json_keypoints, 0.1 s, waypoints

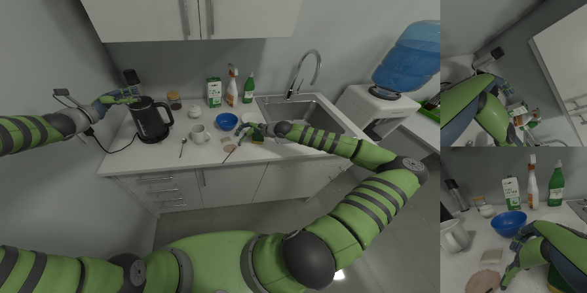R 615 -177 26, 2 65 -76, 100 2 5, 60, tips 15 4 145, 23 78 144, 5 79 145. L 605 257 325, 40 -91 -4, -89 -40 20, 118, tips 15 27 141, 23 -110 144, 6 -110 144. Camera 50 -9 619, 66 -7 -75, -11 -99 0
{"right": {"points": [611.8, -255.8, 116.4, 574.8, -178.2, 23.6, 654.7, -176.3, 27.8], "thumb": [15.2, 3.8, 145.5], "index": [23.1, 78.4, 143.7], "middle": [5.5, 79.0, 145.0]}, "left": {"points": [556.9, 366.8, 329.7, 543.8, 229.3, 339.2, 667.1, 285.0, 311.4], "thumb": [15.1, 27.5, 140.9], "index": [23.2, -110.2, 143.8], "middle": [6.1, -110.3, 143.7]}}

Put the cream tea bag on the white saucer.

{"right": {"points": [603.9, -244.9, 114.5, 576.0, -160.8, 24.0, 656.0, -167.9, 28.6], "thumb": [15.2, 2.8, 145.9], "index": [23.0, 78.6, 144.4], "middle": [5.4, 79.0, 145.1]}, "left": {"points": [556.0, 367.0, 330.2, 542.9, 229.5, 339.7, 666.3, 285.2, 312.1]}}
